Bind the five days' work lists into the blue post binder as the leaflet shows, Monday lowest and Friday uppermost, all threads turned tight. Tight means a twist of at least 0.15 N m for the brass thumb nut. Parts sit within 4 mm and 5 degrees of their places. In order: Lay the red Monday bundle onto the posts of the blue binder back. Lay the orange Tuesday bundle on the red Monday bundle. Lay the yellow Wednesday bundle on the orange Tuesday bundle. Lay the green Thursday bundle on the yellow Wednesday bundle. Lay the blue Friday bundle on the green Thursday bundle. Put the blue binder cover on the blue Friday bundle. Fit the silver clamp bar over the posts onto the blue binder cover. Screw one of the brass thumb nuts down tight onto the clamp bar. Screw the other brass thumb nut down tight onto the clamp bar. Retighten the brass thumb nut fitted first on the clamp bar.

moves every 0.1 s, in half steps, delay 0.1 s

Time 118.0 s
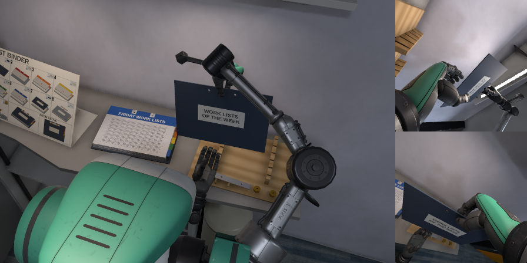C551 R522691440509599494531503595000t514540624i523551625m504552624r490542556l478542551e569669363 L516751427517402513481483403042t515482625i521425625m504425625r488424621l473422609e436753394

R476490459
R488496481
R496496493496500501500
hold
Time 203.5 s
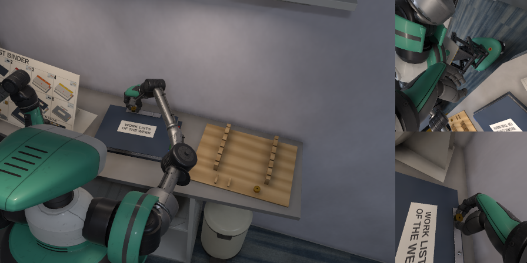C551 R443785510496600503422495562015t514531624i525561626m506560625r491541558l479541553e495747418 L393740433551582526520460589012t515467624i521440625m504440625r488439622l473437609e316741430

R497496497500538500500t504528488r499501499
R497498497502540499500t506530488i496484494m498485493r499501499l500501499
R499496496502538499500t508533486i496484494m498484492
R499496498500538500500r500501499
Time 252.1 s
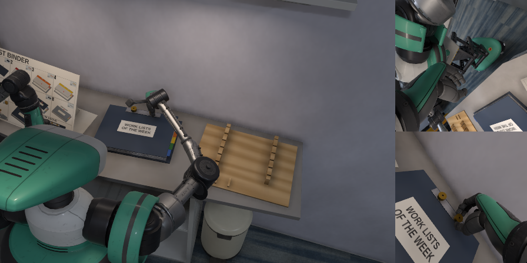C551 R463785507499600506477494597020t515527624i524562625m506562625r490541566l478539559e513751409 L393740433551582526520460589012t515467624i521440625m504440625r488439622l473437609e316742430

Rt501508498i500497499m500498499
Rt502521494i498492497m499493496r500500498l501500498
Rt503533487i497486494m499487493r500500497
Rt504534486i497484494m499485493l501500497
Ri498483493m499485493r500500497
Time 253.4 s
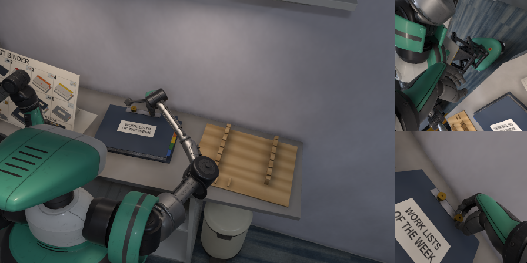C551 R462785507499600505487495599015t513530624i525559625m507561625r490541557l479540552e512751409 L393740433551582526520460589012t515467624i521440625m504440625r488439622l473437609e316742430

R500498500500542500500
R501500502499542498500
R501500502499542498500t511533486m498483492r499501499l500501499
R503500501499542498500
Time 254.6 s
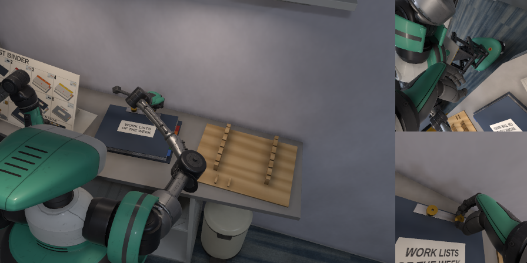C551 R462785507501600505544495590014t514531624i523557624m508563625r490543556l478542551e502751415 L393740434551582526520460589012t515467624i521440625m504440625r488439622l473437609e316742430

R504502501500514500500
R506500498500514500500
R506500498500516500500i498490495m497480489
R504502501498516501500
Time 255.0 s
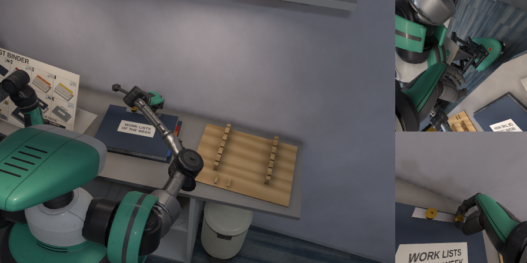C551 R462785507501600505551495586014t514531624i523557624m508563625r490543556l478542551e501751416 L393740433551582526520460589012t515467624i521440625m504440625r488439622l473437609e316742430

R504502499498516501500
R506500498500514500500
R506500498500514500500
R504500499498516501500
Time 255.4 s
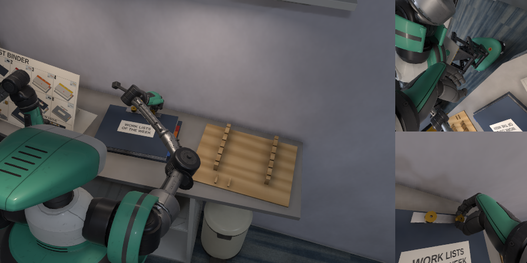C551 R462785508501600504560496580013t514531624i523556623m505563625r490543556l478542551e497751417 L393740433551582526520460589012t515467624i521440625m504440625r488439622l473437609e316742430

R504502499498516501500
R504502499498516501500
R504500499500516500500
R506500498500526500500
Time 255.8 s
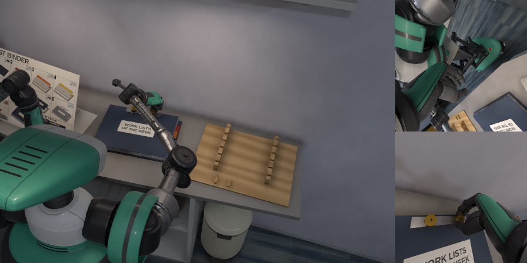C551 R462785508501600504567497574013t514531624i523556623m505563625r490543556l478542551e495750418 L393740433551582526520460589012t515467624i521440625m504440625r488439622l473437609e316742430

R504500499500534500500
R503502497498526501500t510533485i498491497
hold
hold
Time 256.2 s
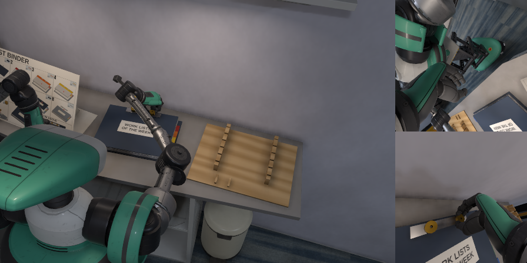C551 R462785508502600503578497563014t513531624i524556624m505564625r490543556l478542551e490749420 L393740434551582526520460589012t515467624i521440625m504440625r488439622l473437609e316742431

R502500499500500500500
hold
hold
hold
R500500500500500500500
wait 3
Rt511531487
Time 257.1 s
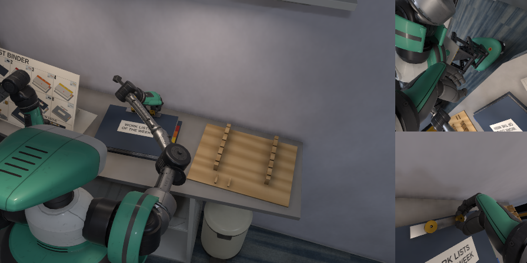C551 R462785508502600503577496563014t514531624i524556624m505563625r490543556l478542551e490749420 L393740433551582526520460589012t515467624i521440625m504440625r488439622l473437609e316742430

Rt505516495i499496498m501490496
Rt500499500i500501500m500499500
Rm500501500
Rt501499500i500502500m499501500
Rt501499500i500502500m499502500
Rt501498500i500503500m499503500
Rt502496500i500508501m501505500r500499502l500499501
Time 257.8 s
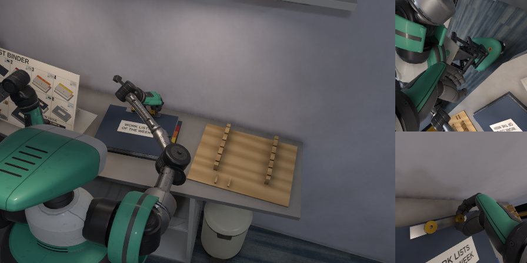C551 R462785508502600503578497563019t513528624i524559624m505566625r490543556l478542551e490749420 L393740433551582526520460589012t515467624i521440625m504440625r488439622l473437609e316742430

Ri500508501m501503500r500498506l501498505
Rt501498500m502500500r500499504l500499503
Rr500499507l501498505
Rt500501500l501499504
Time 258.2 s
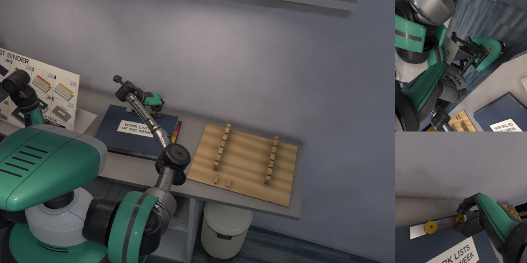C551 R462785508502600503578497563029t515525624i524567625m506570625r490541560l478540554e490749420 L393740433551582526520460589012t515467624i521440625m504440625r488439622l473437609e316742430

Ri500501500r500499505
Rr500500502
Rl500500501
Rl500500501
R502496499t500497500i500502500m500502500
R501486497500502500500
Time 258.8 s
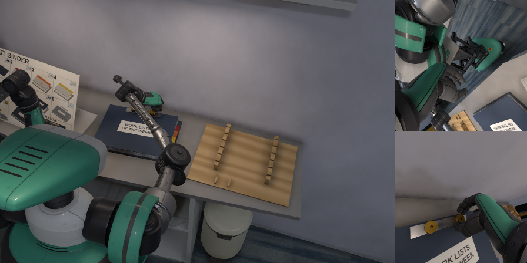C551 R462785508502600503578497563028t515525624i524568625m506568625r490540566l478539559e490749420 L393740433551582526520460589012t515467624i521440625m504440625r488439622l473437609e316742430

R501476497500498500500m500502500
R494470500500482500500
R488472502500460500500
R478482503500434500500
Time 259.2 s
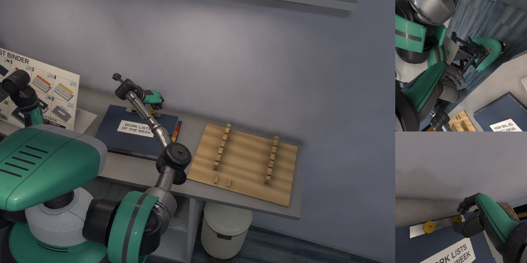C551 R462781508502600503575497566033t515523624i524570625m506571625r490540566l478539559e491748420 L393740433551582526520460589012t515467624i521440625m504440625r488439622l473437609e316742430

R471494503500416500500
R468500504501408502500e554510477
R468500504501404502500e546504479
R468500504501404502500
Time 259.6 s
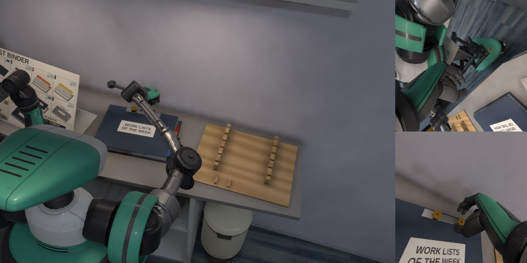C551 R455779508500600504525496597033t515523624i524570625m506571625r490540566l478539559e502750415 L393740433551582526520460589012t515467624i521440625m504440625r488439622l473437609e316742431

R466498504503404501500
R466498506503404501500
R468498506503404501500
R468498506501408502500
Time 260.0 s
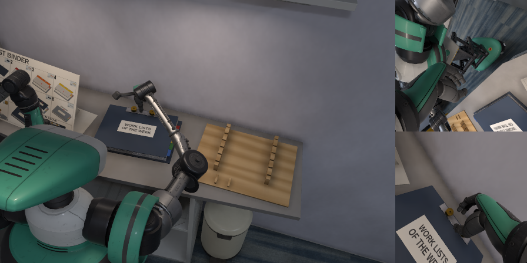C551 R449779509498600504460496591033t515523624i524570625m506571625r490540566l478539559e502750415 L393740433551582526520460589012t515467624i521440625m504440625r488439622l473437609e316742430

R470502505501420502500
R478504503501446502500
R490506501503472501500
hold
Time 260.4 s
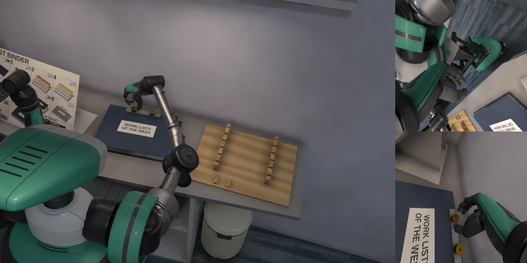C551 R444780510496600503422495563033t515523624i524570625m506571625r490540566l478539559e495748419 L393740434551582526520460589012t515467624i521440625m504440625r488439622l473437609e316742430

hold
R500498500500500500500
hold
hold
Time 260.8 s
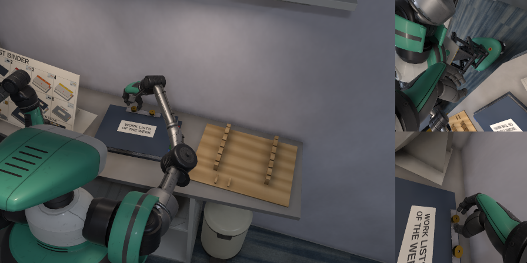C551 R444780510495600503421494561033t515523624i524570625m506571625r490540566l478539559e494748419 L393740433551582526520460589012t515467624i521440625m504440625r488439622l473437609e316742430

R499502498
R497506499500498500500
R496514499
R494518500500498500500
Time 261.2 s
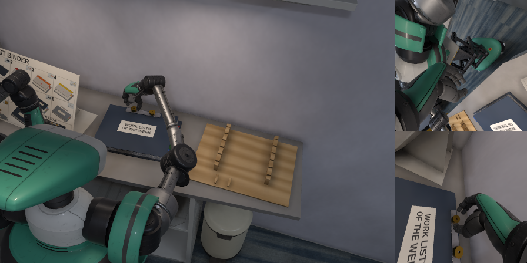C551 R443780510495600503421494560033t515523624i524570625m506571625r490540566l478539559e494748419 L393740433551582526520460589012t515467624i521440625m504440625r488439622l473437609e316742430

R497520499
R499518498
R499512498
hold
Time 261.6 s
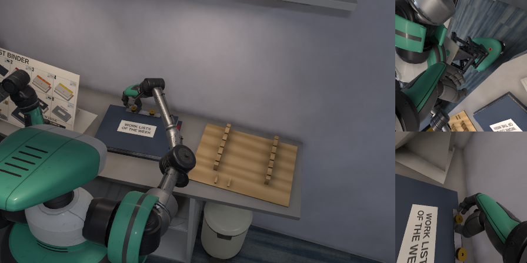C551 R443784510495600503420495560033t515523624i524570625m506571625r490540566l478539559e494750418 L393740433551582526520460589012t515467624i521440625m504440625r488439622l473437609e316742430

hold
Rm500499500
Rt500505500i500496500m500495500
Rt500504500
Rt500504500i500496500m500495499
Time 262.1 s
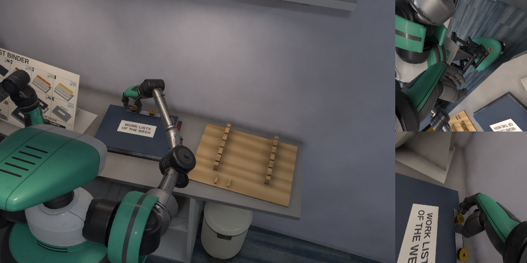C551 R442785510495600503420495560028t515525624i524568625m506568626r490540566l478539559e494750418 L393740433551582526520460589012t515467624i521440625m504440625r488439622l473437609e316742430

Rt500503500i500496500m500495499
Rt500503500i500496500m500495500
Rt500503500i500496500m500499500
Rt500498500i500496500m500501500
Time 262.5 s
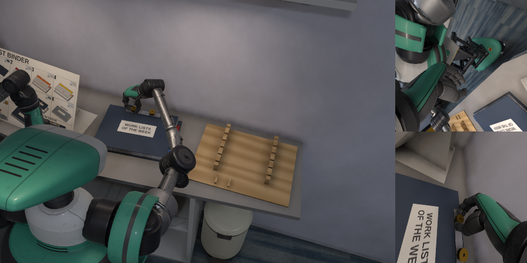C551 R442785510495600503420494560021t515528624i524563625m506564626r490540566l478539559e493750418 L393740433551582526520460589012t515467624i521440625m504440625r488439622l473437609e316742430

Ri500496500
Ri500496500
Ri500495500
Ri500495500
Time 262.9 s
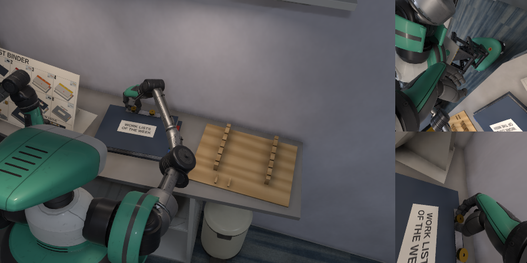C551 R442785510495600503420494560021t515526624i524559625m506565625r490540566l478539559e494750418 L393740433551582526520460589012t515467624i521440625m504440625r488439622l473437609e316742430

Rt501507499i499497499m500497499
R502500499t502520494i498492496m499491496r500500498l501500498
Rt504531488i497486493m499485493r500500497
Rt502523492i497489495m499489495l501500497
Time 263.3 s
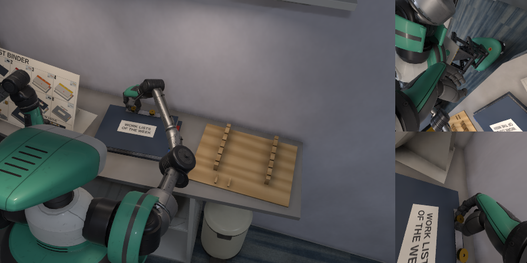C551 R442785510495600503420495560015t515530623i524556625m506563624r490540565l479539558e494750418 L393740433551582526520460589012t515467624i521440625m504440625r488439622l473437609e316742430

Rt502521493i497489496r500500497
Rt503524491i497488495m500487495r500500497l501500498
Rt503528489i497486494m500486494l500500498
Rt504531487i497484493m499484493r500500497l500500498
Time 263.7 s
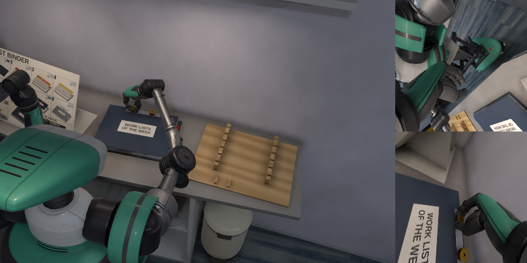C551 R442785510495600503420495560014t515530623i524556625m507563624r490540561l479539555e494750418 L393740433551582526520460589012t515467624i521440625m504440625r488439622l473437609e316742430

Rt503528489i497486494m499486494l500500498
Rt504531487i496485493m499484493r500501497l500501498
Rt502522492i497490496m500489495r500500499
Rt501507498i500497499m500497499r500500501l500500501
R503498501500500500500t500499500i502500500m500501500
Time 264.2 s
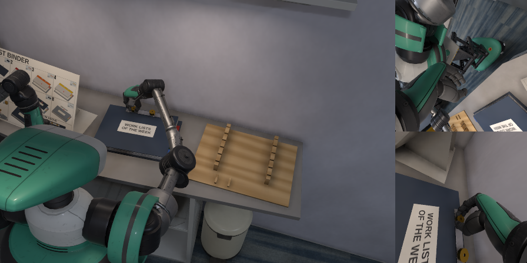C551 R442785510495600503420495560014t514530623i523556625m506563625r490540558l478540552e494750418 L393740433551582526520460589012t515467624i521440625m504440625r488439622l473437609e316742430

Rt500499500i501501500m500501500
Rt500498500i500501500m500502500
R500500500t500498500i500502500m500502500
Rt500496500i500507500m500504500r500500501l500500501
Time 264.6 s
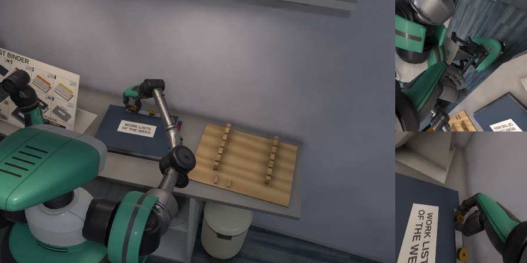C551 R443785510495600503420495560020t515528624i525559625m506566625r490540560l478540554e494750418 L393740433551582526520460589012t515467624i521440625m504440625r488439622l473437609e316742430

Ri500511499r500500502l500500502
Rt500499500i499509500m500501500
Ri499504500r500500502l500500502
Rt500500501r500500502
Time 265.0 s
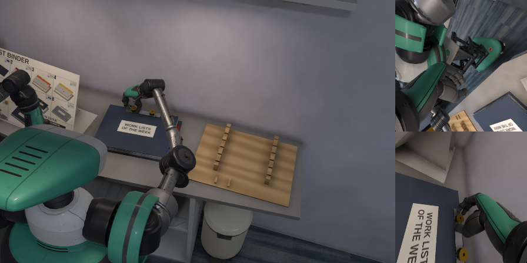C551 R443785510495600503420495560028t515525624i524569625m506568625r490540562l478540556e494750418 L393740433551582526520460589012t515467624i521440625m504440625r488439622l473437609e316742430

Rr500500502l500500502
Rr500500502
Rr500500502l501500502
Rr500500502
hold
R503498501l500499501
R504498505
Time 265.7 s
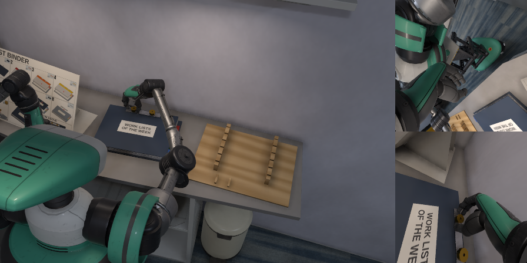C551 R443785510495600503420495560028t515525625i524568625m506568625r490540566l479540559e493750418 L393740433551582526520460589012t515467624i521440625m504440625r488439622l473437609e316742430

R504498505
hold
hold
Rt500502500i500501501
Rt500506500i500496501m500496501
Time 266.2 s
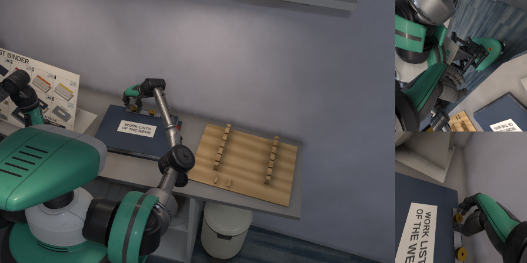C551 R443785511495600503420495560028t515525625i524569625m506568625r490540566l478539560e493749419 L393740433551582526520460589012t515467624i521440625m504440625r488439622l473437609e316742430

Ri500495500m500496500
Rt500506500i500493500m500495500
Rt500500499i500493500m500494500
Ri500494500
